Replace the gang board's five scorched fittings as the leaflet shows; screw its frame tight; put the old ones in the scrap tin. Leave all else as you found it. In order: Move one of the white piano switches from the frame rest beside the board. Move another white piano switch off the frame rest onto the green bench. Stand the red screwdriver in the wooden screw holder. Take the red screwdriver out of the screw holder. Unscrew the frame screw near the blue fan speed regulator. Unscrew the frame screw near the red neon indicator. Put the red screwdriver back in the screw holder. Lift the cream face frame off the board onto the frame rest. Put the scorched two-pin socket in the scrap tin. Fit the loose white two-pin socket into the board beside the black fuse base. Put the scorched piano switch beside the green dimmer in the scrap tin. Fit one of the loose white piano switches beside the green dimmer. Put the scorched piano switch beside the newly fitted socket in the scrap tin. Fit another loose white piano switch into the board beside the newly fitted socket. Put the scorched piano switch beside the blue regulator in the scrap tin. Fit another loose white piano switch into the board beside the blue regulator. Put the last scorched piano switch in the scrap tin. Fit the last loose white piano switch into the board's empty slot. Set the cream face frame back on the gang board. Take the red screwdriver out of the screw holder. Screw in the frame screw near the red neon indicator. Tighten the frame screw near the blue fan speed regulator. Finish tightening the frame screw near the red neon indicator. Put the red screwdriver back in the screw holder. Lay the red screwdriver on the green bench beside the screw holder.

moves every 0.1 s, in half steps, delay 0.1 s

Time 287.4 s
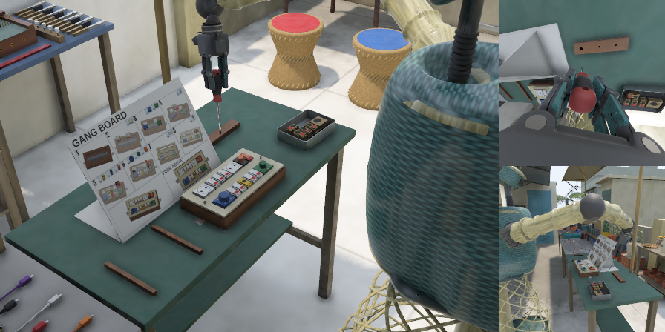C536 R476721672504595470586512550030e590636696

R540484450508466510500
R539484449509466509500
R539484449509468509500
R536482449510468507500
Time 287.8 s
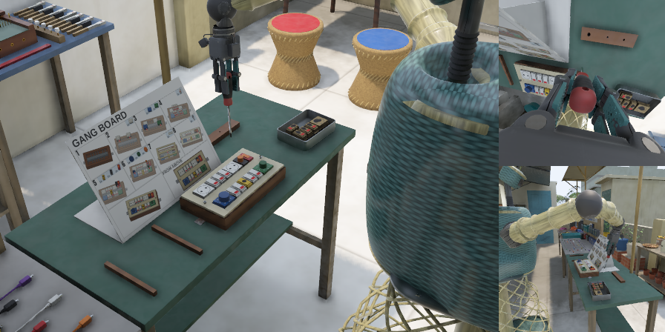C536 R485718661503597478570514570030e598634697

R539484449510466507500e522490501
R539484449510466507500
R539484452508466506500
R537482450509466504500
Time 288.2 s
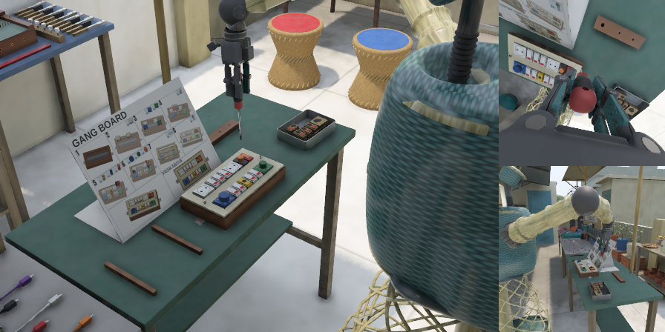C536 R493714650502599486549511586030e603631697

R539486449509466504500
R537486448509466504500e510488497
R537486450510468502500e505490496
R535490454509470501500
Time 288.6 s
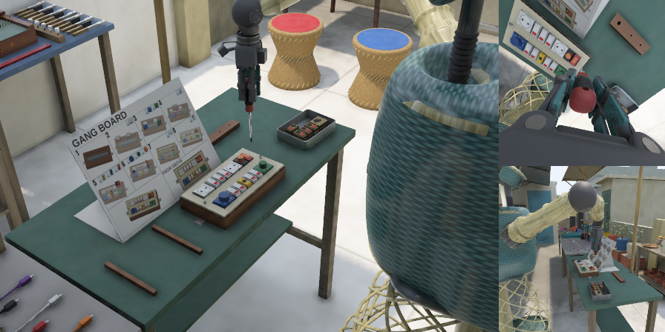C536 R501711639500600494525506597030e606627696

R527504465507476500500
R517514475504484501500
R508512489
hold
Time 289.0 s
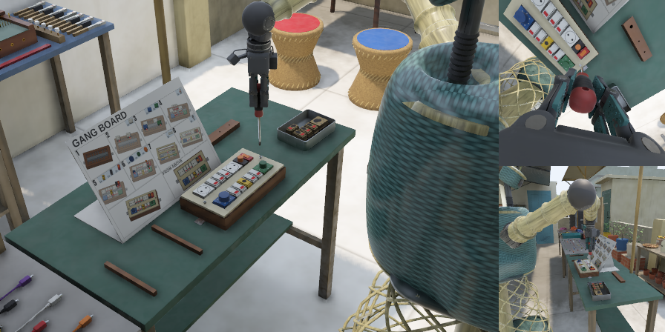C536 R507711631500600500507500600030e605625695

R500500500
hold
R498502499
R499512494
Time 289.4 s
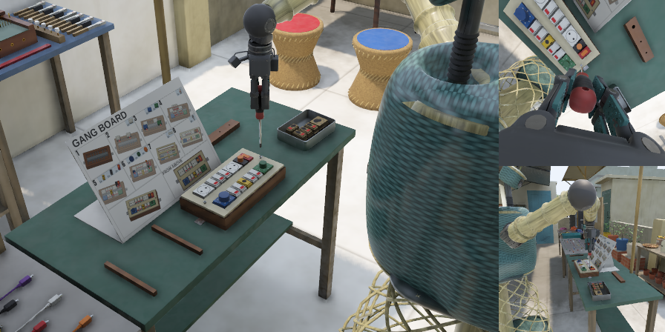C536 R507712631500600499506501600030e605626695

R499524492
R500530493
R500528497
R501522498
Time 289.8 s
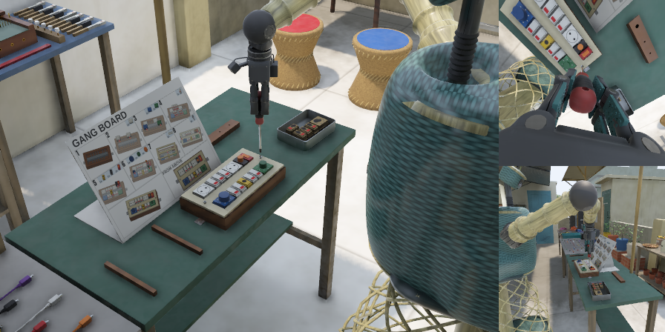C536 R507717630500600499506501600030e603626695

R501518498
hold
R498510499
hold
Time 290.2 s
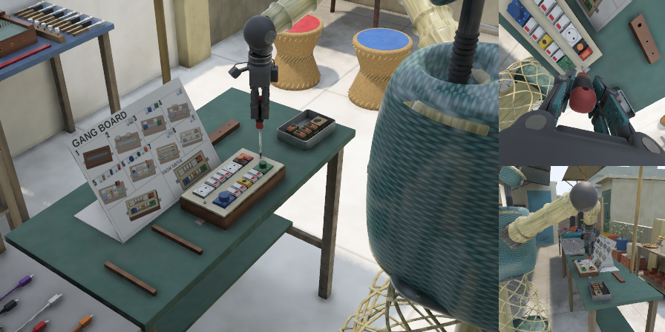C536 R507720630500600500506500600030e602627695

R500510500
R500510500500506500500e499510504
R500510500500544500500e497502500
R499510502500584500500e496490495
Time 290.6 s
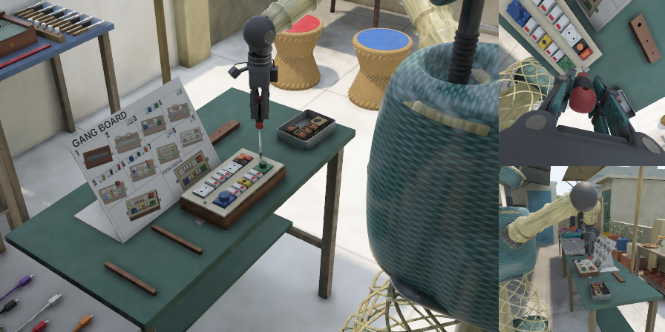C536 R507720630500600500508500600030e602627695

R498510503500602500500e496482492
R499508502500606500500e497478490
R499506502500608500500e496478488
R499506502500608500500
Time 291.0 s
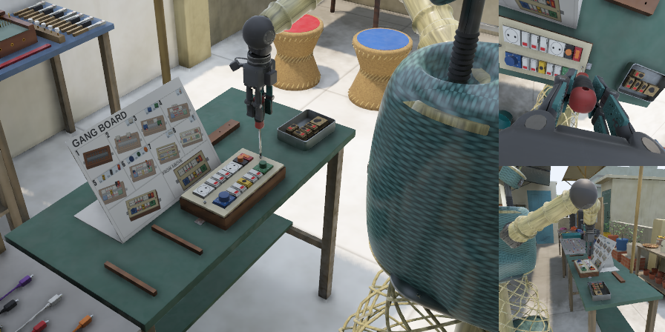C536 R507720630500600500570500572030e602624694

R500506503500606500500e496476488
R502506501502606501500
R502506501502608501500e496474485
R499506502500608500500
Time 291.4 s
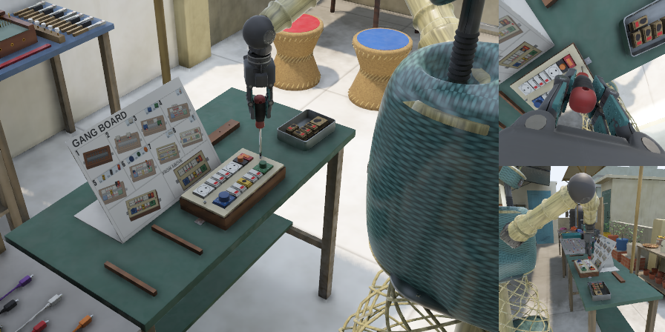C536 R507720631500600500600500500030e602618691

R499506502500608500500e493472483
R500506500500608500500
R500506500502606501500e493468478
R500506500502606501500
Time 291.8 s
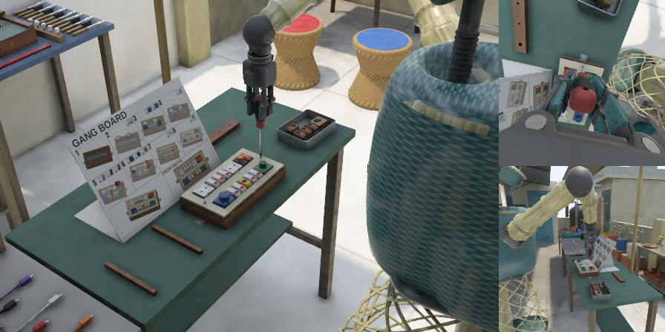C536 R507720631500600499569499428030e601611687

R500506500502608501500e491464474
R500506500502608501500
R500506500502608501500e487458466
R500506500503610500500
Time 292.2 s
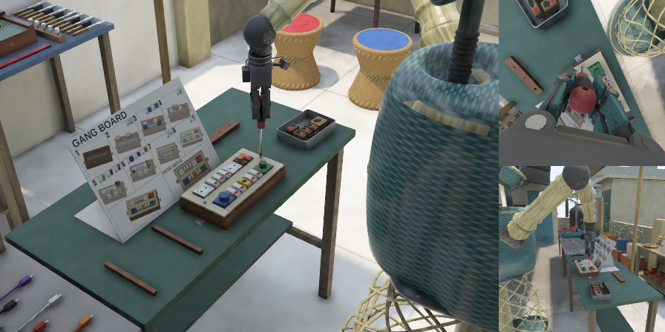C536 R507720631500600499497499400030e600603682

R500506500503612500500e483452458
R500506500503612500500
R499506502502612501500e479446446
R500506500503612500500e475444441
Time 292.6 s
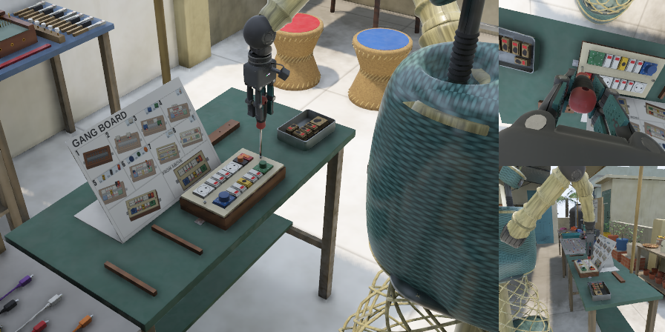C536 R508720631500600499425500434030e597594673

R498506499503612500500
R498506499503614500500e468440424
R500506500503614500500
R500506500503612500500e462444412
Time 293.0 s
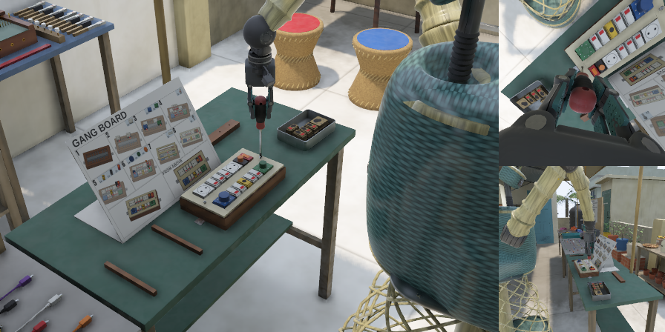C536 R507720631500600499401500512030e592582661

R500506500504612498500e458448407
R500506500504612498500
R500506500504608498500e454458402
R500506500502592497500e454466406
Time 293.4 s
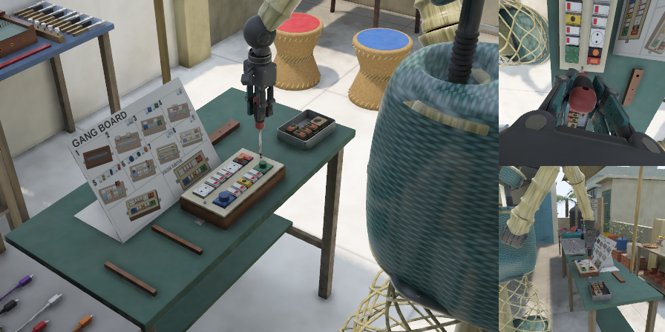C536 R507720631499600498442501581030e586571643

R500508500502576497500e444464382
R501508498502566497500e435468366
R502506497505544496500e448482397
hold
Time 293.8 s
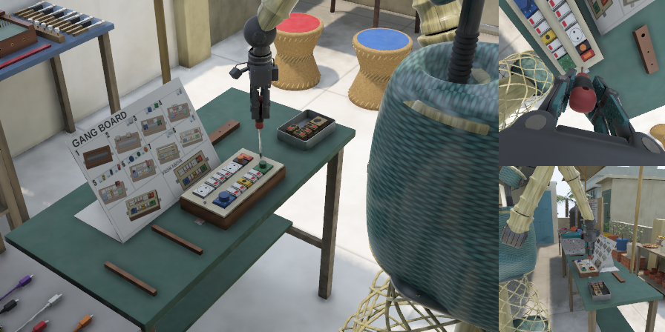C536 R507719631498600498498502600030e577564622

hold
R502506504500500497500
hold
R498498499e489498478
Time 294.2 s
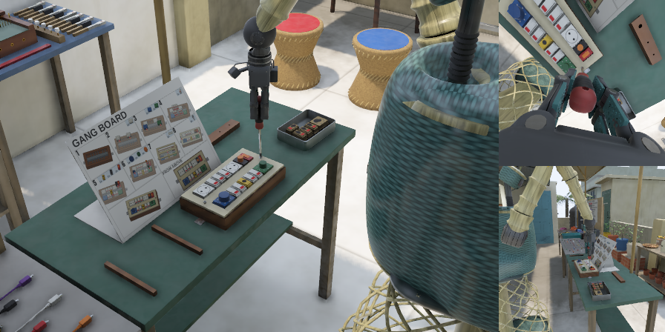C536 R507719631499600499506501600030e575563618

R495490497502496497500e490494469
R497488498501464498500e501496491
R500492497500426500500e517502534
R504498498500406500500e530512568
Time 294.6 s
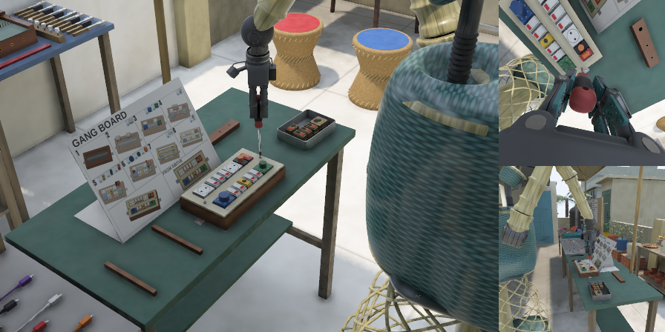C536 R506718631500600500495500600030e575563615

R504502501500400500500
R504500498499398502500e538524585
R503498495499398502500
R504498498499396502500e537534590
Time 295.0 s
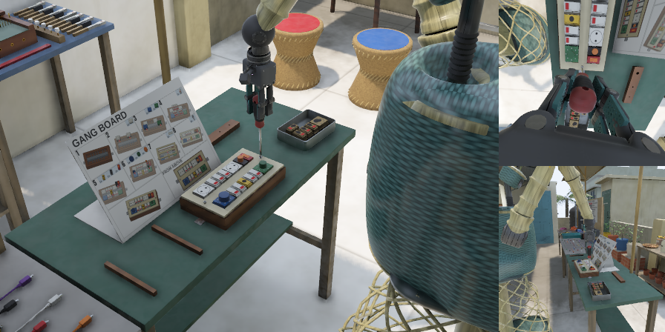C536 R507718630500600500429500570030e582566630

R504500501498396499500e536542591
R503500502498396499500e534546590
R503500502500398500500e532548584
R503500500500398500500
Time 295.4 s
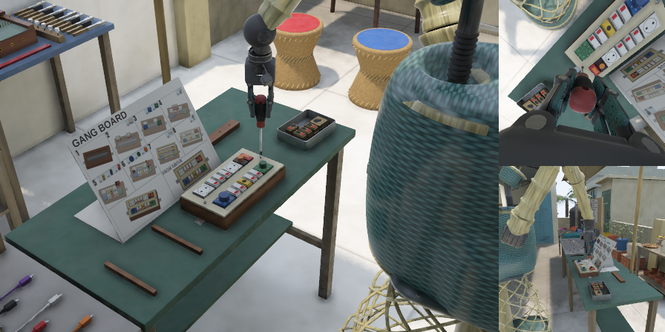C536 R508718630500600500400500499030e590574649

R502500501500396500500e529554574
R500500503500396500500
R502500504499396502500e526556564
R500500503499396502500e522556562
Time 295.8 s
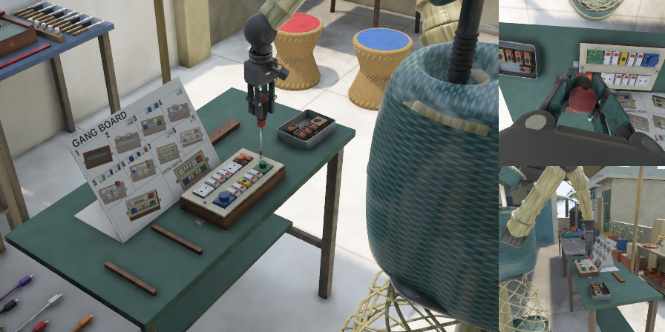C536 R508718631500600500430500429030e595585665

R499500502500396500500e516554553
R499500502500396500500
R499500502500396500500e513548541
R497498500500398500500
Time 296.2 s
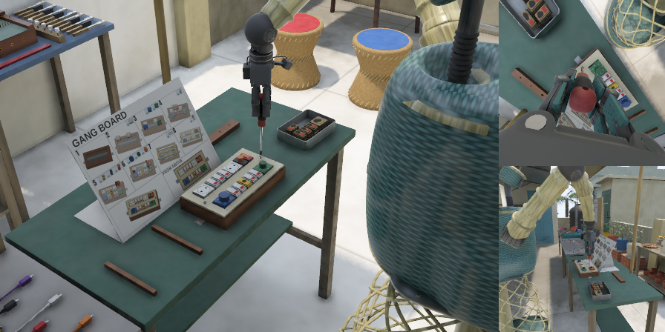C536 R508718631500600500501500400030e600597677

R496500502500398500500e506544533
R496500499500396500500
R496500499500396500500e505542528
R496500499500396500500
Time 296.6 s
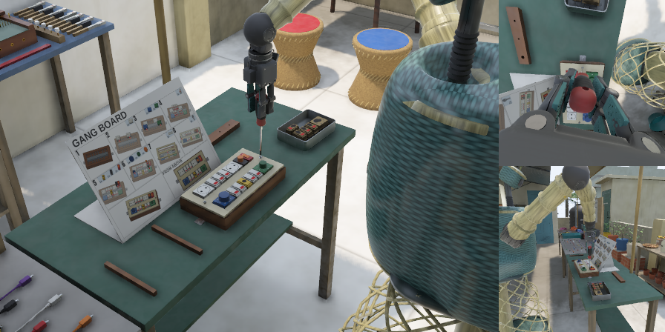C536 R508718632500600500571500429030e601606684

R497500500500396500500e504538522
R497500498500396500500
R496500495500396500500e501532520
R496498495500396500500
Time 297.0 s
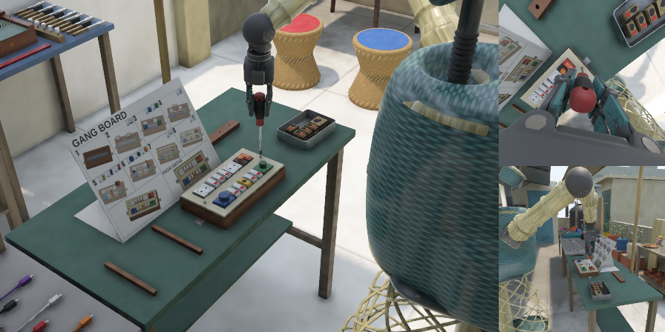C536 R507719632500600500600500500030e602614688

R498500496500396500500e501530516
R499500494500396500500
R501500496500396500500e501526513
R501498496500396500500
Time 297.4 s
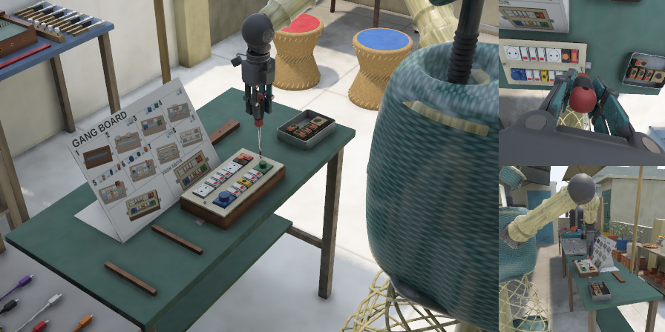C536 R506719631500600500571500571030e602620692

R502500494500396500500e501528513
R501500496500426500500
R500500497498470499500
R498498499500494500500
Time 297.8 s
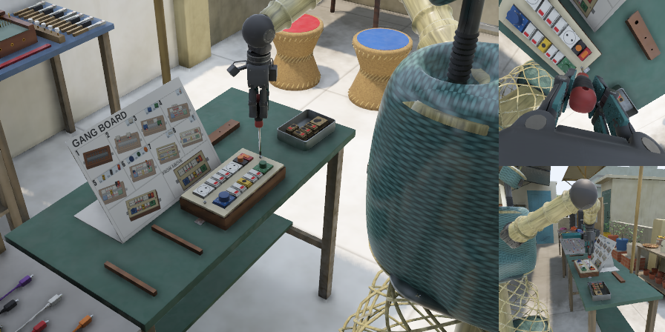C536 R507719630500600500509500600030e602625694

hold
R501498498500500500500
R501500498
R501504498
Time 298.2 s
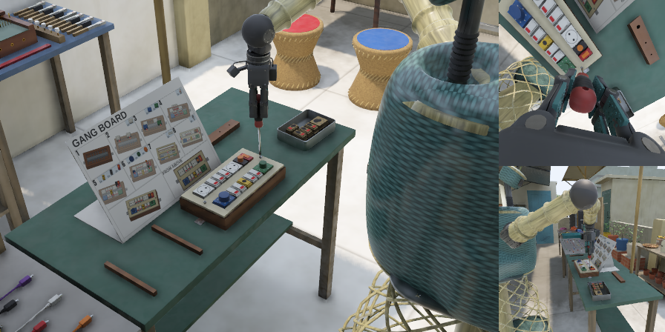C536 R506718630500600500506500600030e602625694

R500508497
R500512497
R501512498
hold
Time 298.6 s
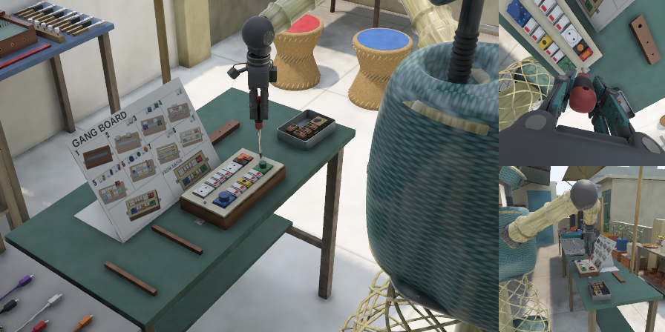C536 R506720630500600500506500600030e601625694

hold
hold
R499508502498544499500
R498508503500588500500e499486494
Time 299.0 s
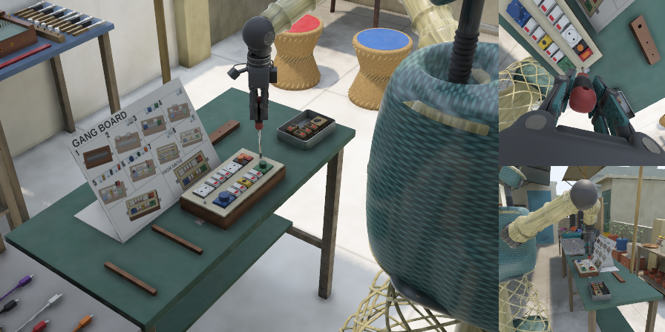C536 R507720630500600500506500600030e601625694

R499506504500606500500e500486493
R499506504500608500500
R502506504500608500500e498476489
R500506503500606500500
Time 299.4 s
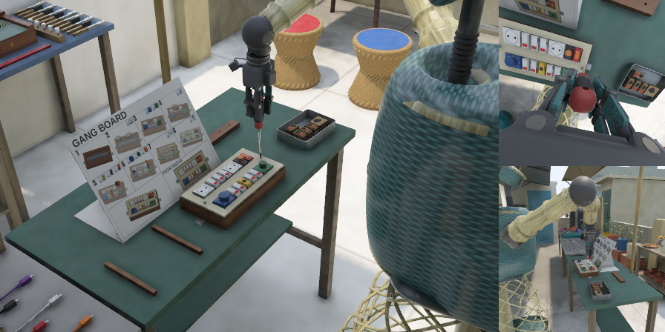C536 R506720631500600500570500571030e601621692

R502506501500606500500e498474486
R502506501500608500500
R502506501500608500500e497472483
R502506501500608500500
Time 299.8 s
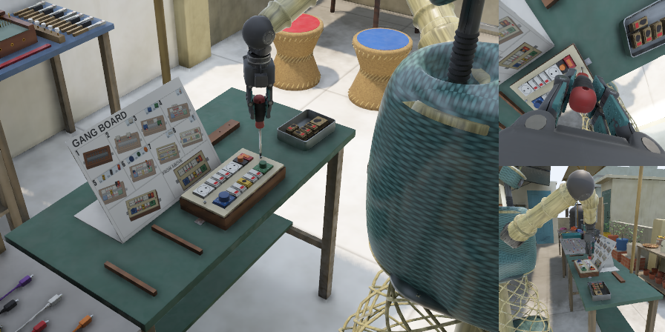C536 R507720631500600500600500500030e601615689

R503506500500608500500e494470481
R501506498502608501500
R501506498502606501500e491464474
R500506500500608500500
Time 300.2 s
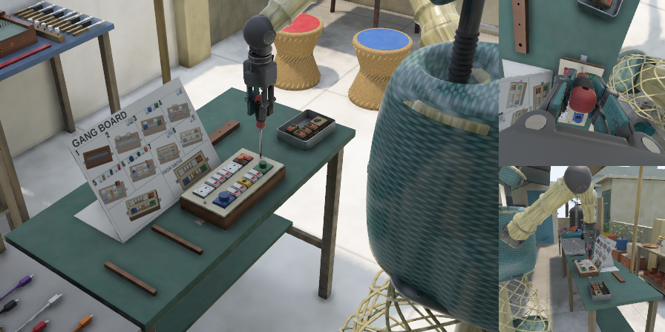C536 R508720631500600500570500428030e600607685

R500506500500608500500e490460469
R498506499502610501500e485458465
R500506497502612501500
R498506499502614501500e483448451
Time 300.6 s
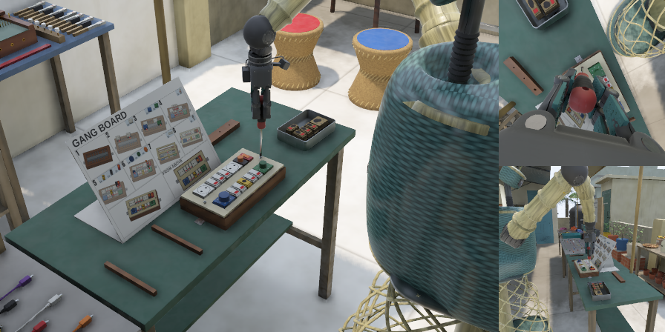C536 R508720631501600499497499400030e598599678

R498506499502614501500
R497506500502612501500e477446442
R497506500503612500500
R498506499503612500500e470442428
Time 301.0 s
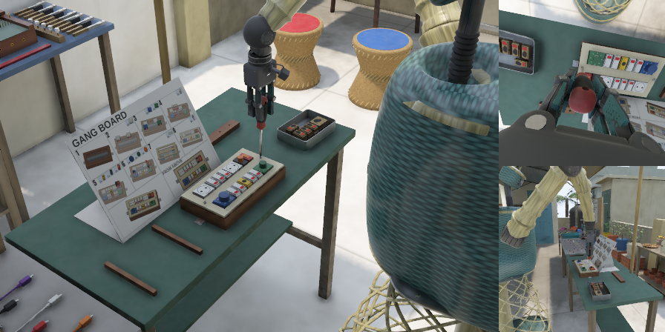C536 R508720631501600499424500435030e595588668

R500506500504614501500e469444419
R500506500504614501500
R499506502503614500500e459446405
R499506502504612498500e456450403
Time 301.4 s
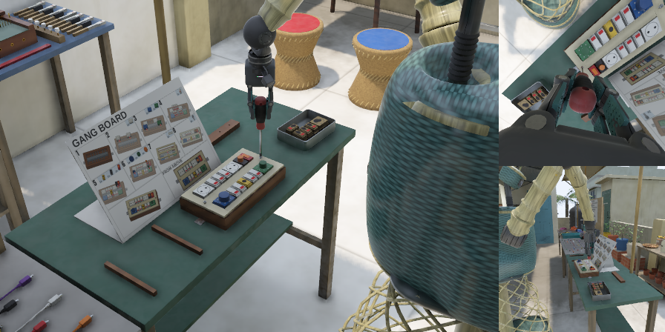C536 R507720631500600498401500514030e589577652

R500506500504612498500
R500506500504614498500e450460394
R500506500504610498500e451470399
R500506500503604495500e454478406
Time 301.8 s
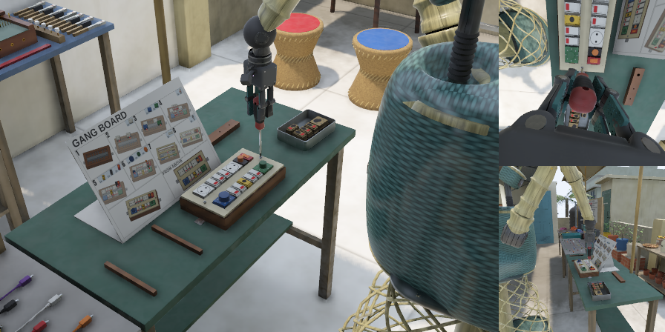C536 R507720631499600498444501583030e582567633

R502506501502594497500
R503498500504558498500e468484421
R503490500504516498500e482486443
R501488498502464497500e501494488
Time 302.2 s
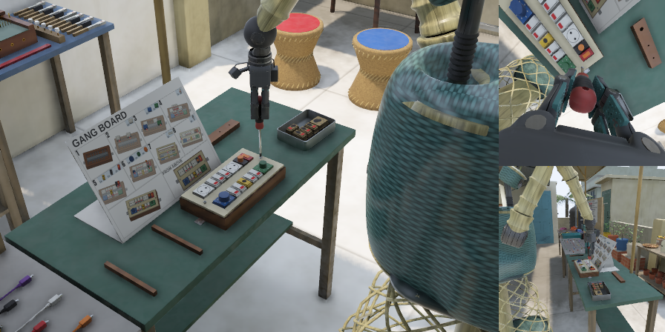C536 R507720631498600499504501600030e575563617

R501494498501424498500e518506537
R502500501500402500500
R502500504498394499500e537522590
R500498500498390499500
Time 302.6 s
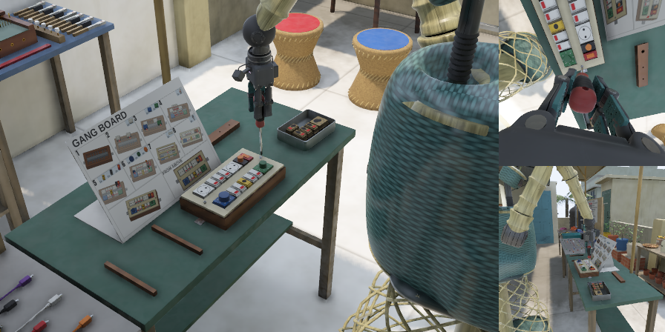C536 R507718631500600500458500591030e578564622

R500498500499390502500e540534596
R500500500499390502500
R500500500499390502500e536546594
R500500500500390500500
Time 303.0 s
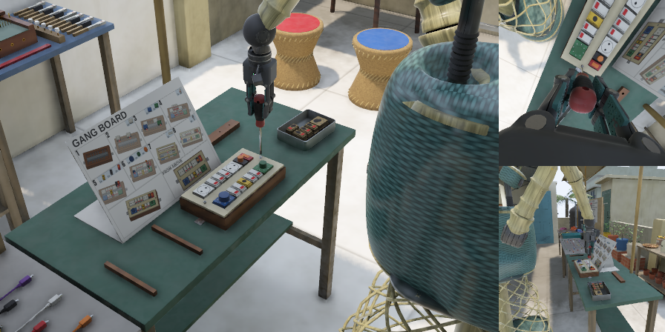C536 R507718631500600500404500530030e586570642

R500500500500390500500e532554586
R498500499500390500500
R500500500498390499500e526560577
R500500500498390499500
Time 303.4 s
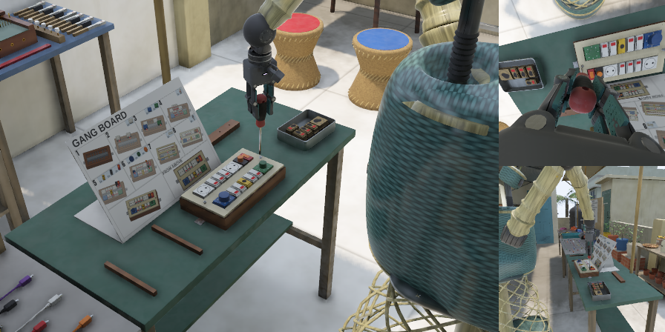C536 R507718631500600500414500449030e593582660

R500500500499390502500e522558562
R498498499499390502500e518556557
R498498499500388500500e514554549
R498502499500390500500
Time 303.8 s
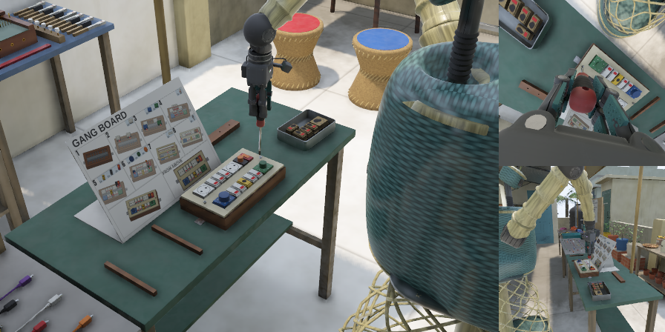C536 R507718631500600500480500402030e598594674

R500502497500394500500e508548537
R500498497500394500500
R500500497500394500500e506542529
R500500497500394500500
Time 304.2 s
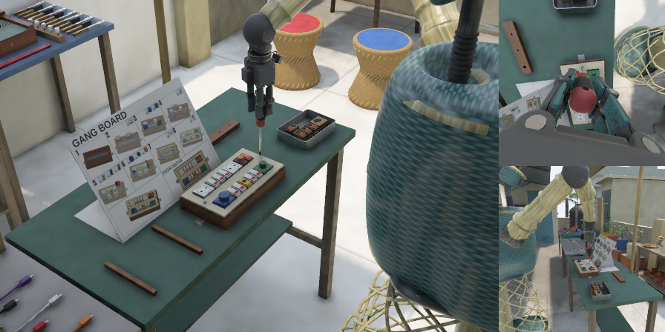C536 R507718631500600500558500418030e600604682

R498500499500394500500e506538526
R500500497500394500500
R500500497500394500500e504536522
R500500497500394500500
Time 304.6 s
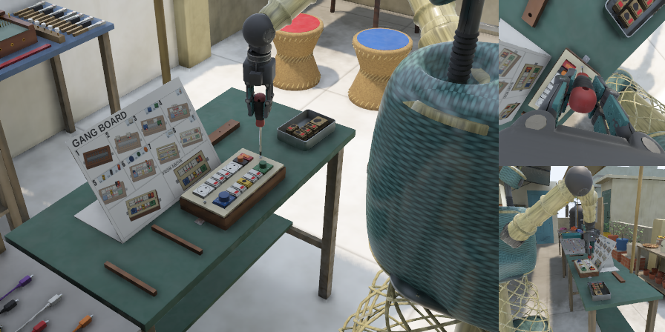C536 R507719631500600500599500484030e601612688

R501500498500394500500e505532518
R501500498500394500500
R501500498500396500500e504530515
R501498496500396500500
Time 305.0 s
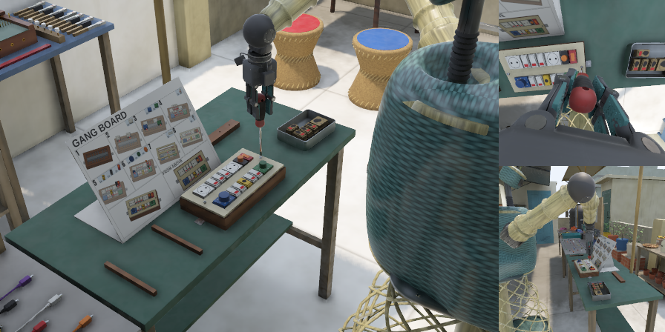C536 R507719631500600500580500560030e602619691

R501500498500394500500e504526512
R501500498500400500500
R501500498500438500500
R501498498500478500500
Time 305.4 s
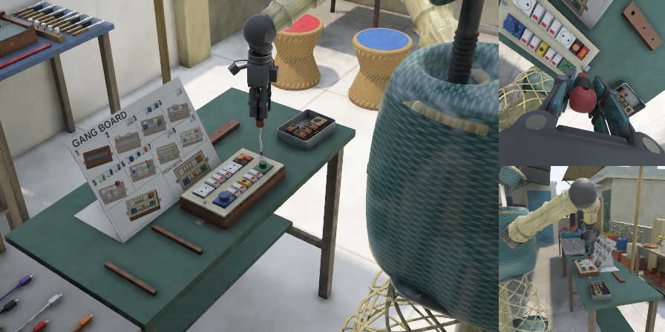C536 R507719630500600500515500599030e603624694

hold
hold
R497502498
R495506497e490506500
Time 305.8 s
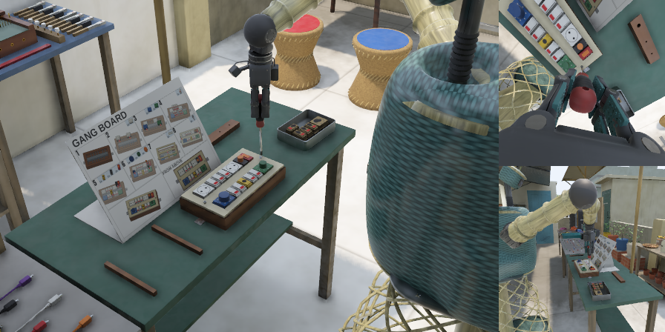C536 R507719630500600500506500600030e603624694

R495510497e490512503
R498512499e494508501
R500510500
hold
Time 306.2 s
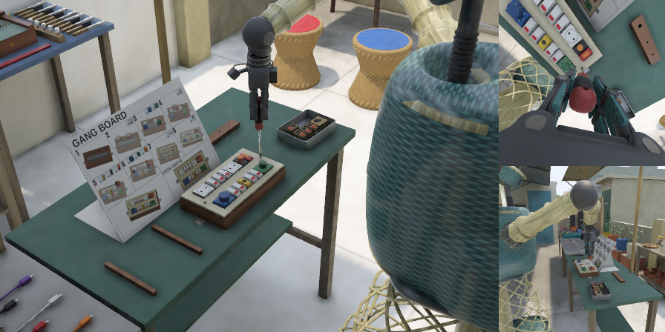C536 R507720630500600500506500600030e601626694

hold
hold
R499508502500544500500
R498506503500588500500e497486493
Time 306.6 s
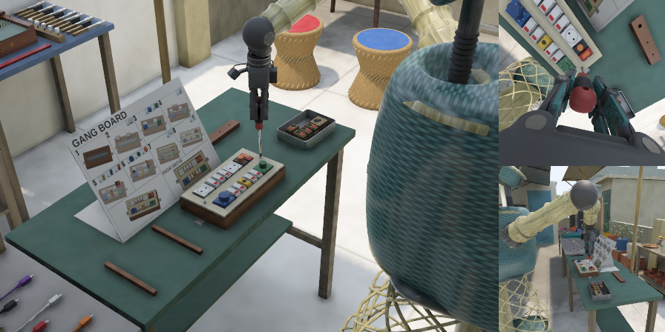C536 R507720630500600500506500600030e601625694

R498506503500606500500
R499506504500608500500e498478489
R502506504500608500500
R502506504500606500500e499474487
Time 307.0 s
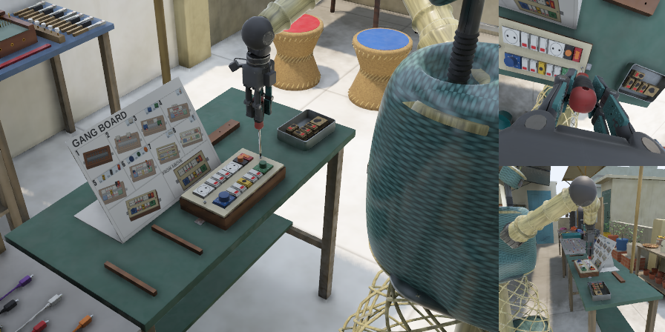C536 R506720631500600500570500571030e601621692

R500506503500606500500e496476488
R502506501500608500500
R502506501502608501500e495470482
R500506500502608501500
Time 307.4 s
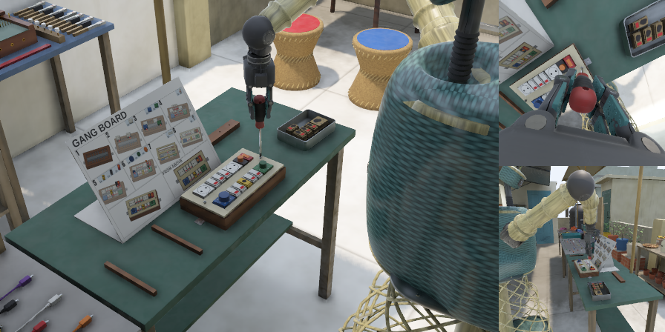C536 R507720631500600499600500500030e601615689

R500506500500608500500e493466478
R500506500500608500500e493468478
R500506500502608501500
R500506500502608501500e492462473
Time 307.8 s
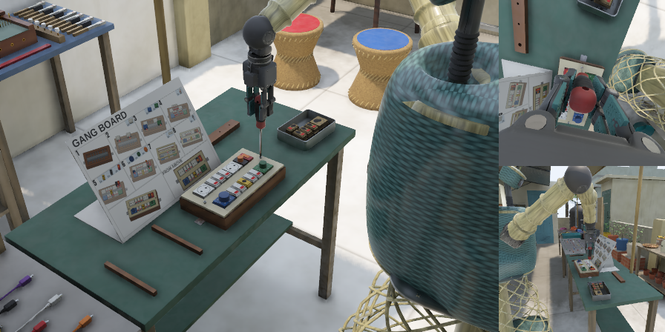C536 R507720631501600500570499428030e600608685

R500506500502608501500
R500506500502610501500e487456464
R498506499502612501500
R498506499503612500500e480448452
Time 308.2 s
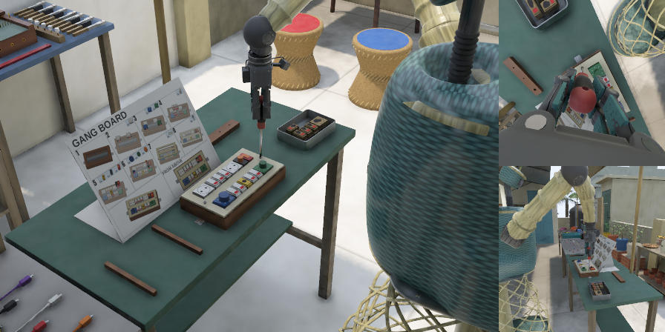C536 R508720631500600499497499400030e598599678

R498506499503612500500e480448449
R500506500502614501500
R499506502502614501500e473442434
R497506500503612500500e469444426
